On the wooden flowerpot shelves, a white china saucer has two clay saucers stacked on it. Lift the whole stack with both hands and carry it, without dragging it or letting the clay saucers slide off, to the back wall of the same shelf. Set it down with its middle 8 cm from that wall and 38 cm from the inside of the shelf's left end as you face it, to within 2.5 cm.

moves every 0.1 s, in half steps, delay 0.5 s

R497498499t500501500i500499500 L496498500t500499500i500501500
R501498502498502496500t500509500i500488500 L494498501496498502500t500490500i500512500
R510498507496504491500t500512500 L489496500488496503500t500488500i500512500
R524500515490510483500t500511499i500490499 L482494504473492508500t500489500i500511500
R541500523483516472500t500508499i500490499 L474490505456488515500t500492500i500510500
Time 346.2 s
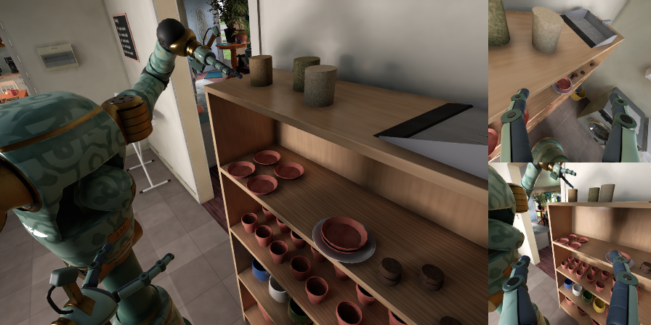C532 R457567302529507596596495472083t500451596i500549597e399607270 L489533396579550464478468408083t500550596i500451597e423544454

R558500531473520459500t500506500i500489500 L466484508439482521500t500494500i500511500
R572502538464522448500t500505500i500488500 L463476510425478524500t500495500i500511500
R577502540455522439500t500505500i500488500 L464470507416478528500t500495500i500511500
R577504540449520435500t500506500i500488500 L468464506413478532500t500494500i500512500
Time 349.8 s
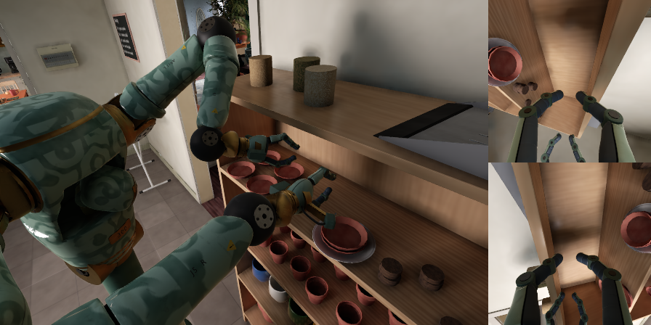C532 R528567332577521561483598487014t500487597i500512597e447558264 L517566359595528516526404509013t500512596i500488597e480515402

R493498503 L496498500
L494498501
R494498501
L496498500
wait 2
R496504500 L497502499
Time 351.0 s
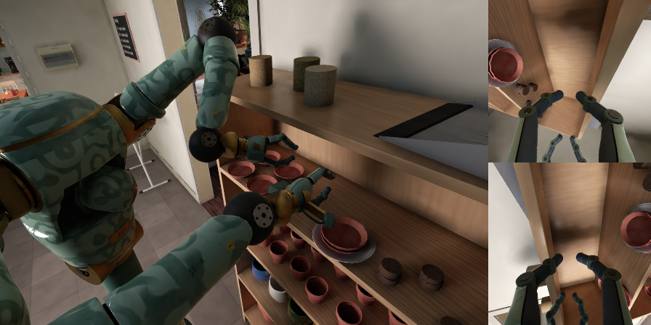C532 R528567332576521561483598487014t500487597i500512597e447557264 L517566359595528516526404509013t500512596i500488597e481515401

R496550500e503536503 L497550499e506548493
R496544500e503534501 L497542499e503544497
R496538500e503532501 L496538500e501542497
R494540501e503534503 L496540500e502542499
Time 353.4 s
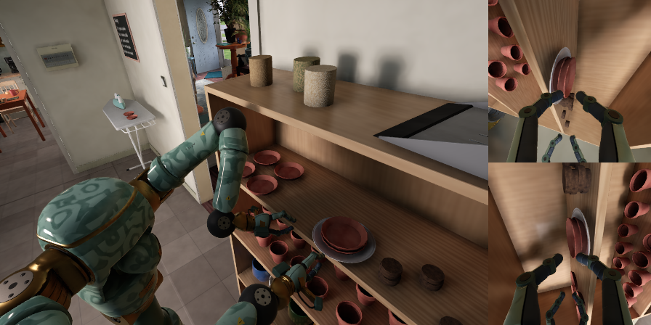C532 R528618332576521561483598487014t500487597i500512597e448598264 L517618359595528516527404509013t500512596i500488597e482565400

hold
R498500501
L500500500
R502504505 L504504500500506500500
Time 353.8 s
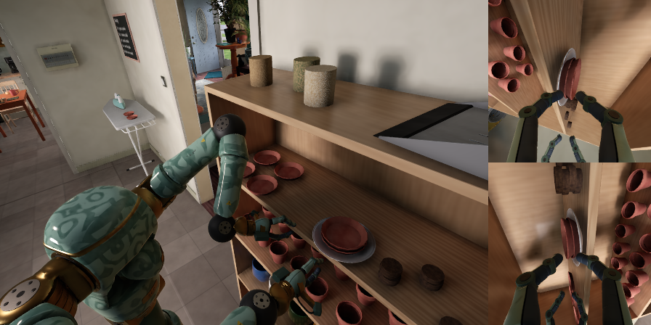C532 R527621332576521561483598487014t500487597i500512597e448601264 L517621359595528516526404509013t500512596i500488597e481570401

R507508510499500498500 L510508502498512501500e504520524
R515514519 L519516503498522501500e504532544
R522520525 L528522505500530500500e500534550
R524524529 L533522505499532498500
R523522527 L530520504499532498500
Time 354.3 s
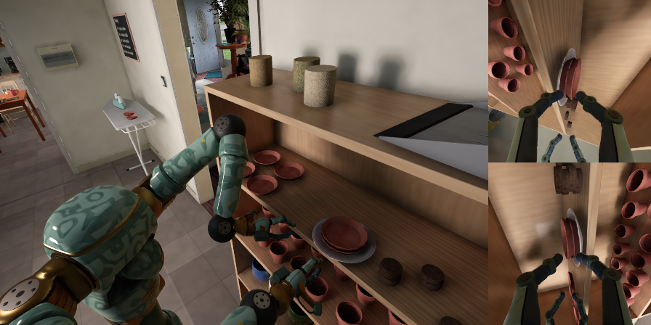C532 R527622332576521561483598487014t500487597i500512597e448601264 L517621359595528516526404509013t500512596i500488597e482570401

R521516523500498500500 L527518501500524500500
R518510521 L526512499500514500500
R514508516 L523508497500506500500
R510504513 L518504496
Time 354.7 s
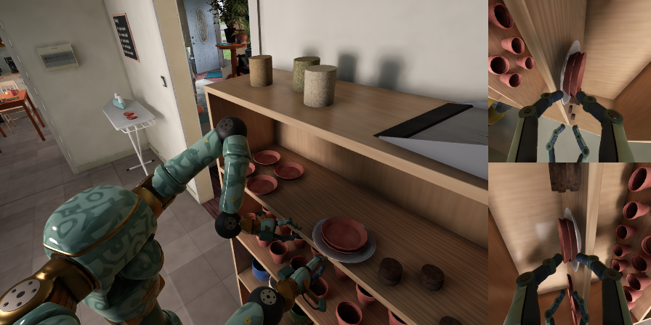C532 R531625336577521561484598487014t500487597i500512597e452605268 L521624359596528502528404505013t500512596i500488597e482575409

R506502508 L512502497
R502500505 L505500498
hold
hold
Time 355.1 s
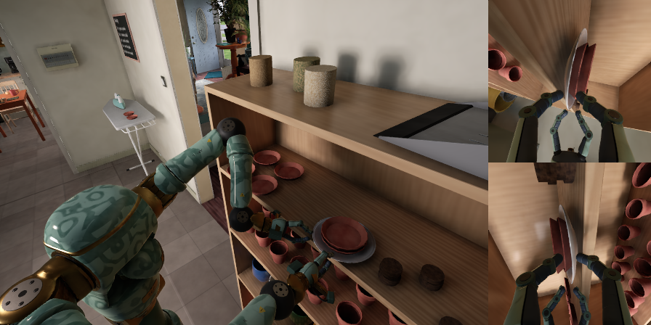C532 R537629342576521562484598487014t500487597i500512597e456608275 L528628360595528485528404501013t500512596i500488597e481578416

hold
hold
hold
R497498497
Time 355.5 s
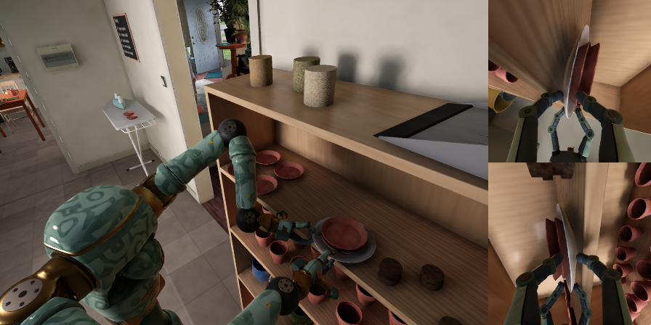C532 R539630344576521562484598487014t500487597i500512597e458609278 L532629359595528484528404500013t500512596i500488597e481579415

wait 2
R497498497
hold
Rt500506500i500496500 Lt500495500i500505500
hold
Rt500506500i500495500 L497500499t500495500i500505500
Rt500506500i500495500 Lt500495500i500505500
Rt500505500i500495500 Lt500495500i500506500
Ri500495500
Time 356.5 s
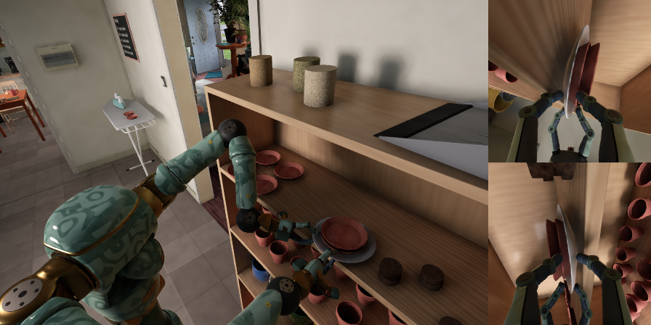C532 R539629344576521562484598487014t500488597i500512597e458608278 L532629359595528484528404501013t500512596i500488597e481579415

R496498500t500506497i500491496 Lt500492495i500514492
R496498502t500518488i500475482 L499498498t500481486i500529476
Rt500526477i500466465 Lt500474475i500535459
Rt500527473i500466461 Li500534461
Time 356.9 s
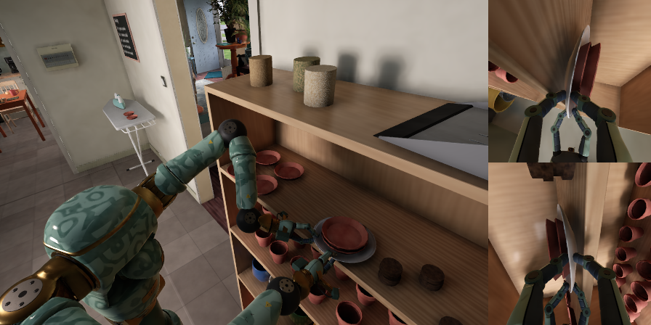C532 R539630344576521562484598487001t500496597i500507597e458608278 L532629359595528484528404500001t500505597i500494597e481579415

R497498499t500527474i500466462 Lt500474476i500534462
Rt500527475
hold
hold
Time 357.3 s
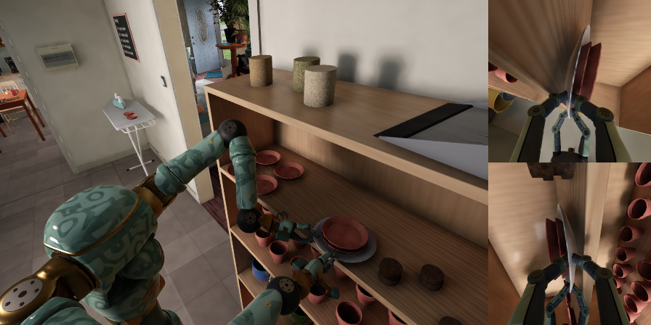C532 R539630344576521562484598487000t500498596i500504596e458608278 L532630359595528484528404500000t500503596i500497596e481579415

R496496500497500499500
R496490500491500500500 L497492499501502497500
R496484500485500500500 L497484499503502497500
R496478500488500499500 L497478499
R496476500 L495476498
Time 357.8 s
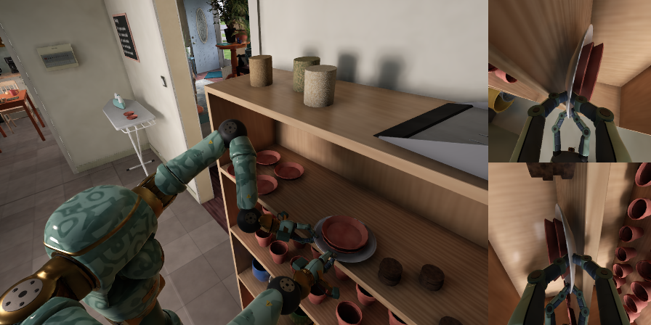C532 R539630344576521562484598486000t500499596i500505596e458608278 L532630359595528484528404500000t500502595i500497596e481579415

R495478498 L497478497
R495482498 L497482497
hold
hold
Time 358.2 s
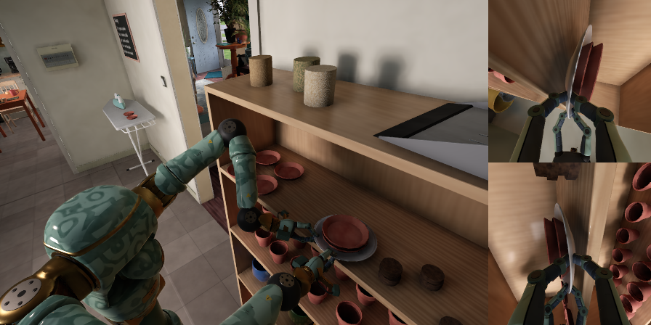C532 R539628344576525560484597480000t500499595i500505596e458603279 L533628359595527484527404499000t500502595i500497596e481578416

hold
R497498508 L497496508
R497498517503498501500 L497496517
R496498535 L498496536502500499500
